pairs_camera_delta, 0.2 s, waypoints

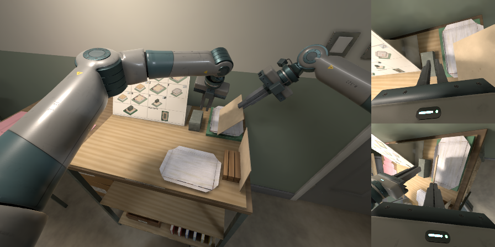R 235 -74 623, -62 49 62, 75 60 27, 1. L 91 -78 706, -7 45 89, 96 28 -7, 16. Base. Camera 534, 0 -75 -66

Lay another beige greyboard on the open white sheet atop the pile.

R: position x=+8 y=-27 z=+70 rotation rx=+3.0 ry=-6.5 rz=+7.8 grip=-1 | L: position x=+0 y=+0 z=+0 rotation rx=-0.1 ry=+0.0 rz=+0.0 | base forward=+0 left=+0 turn_left=+0.0
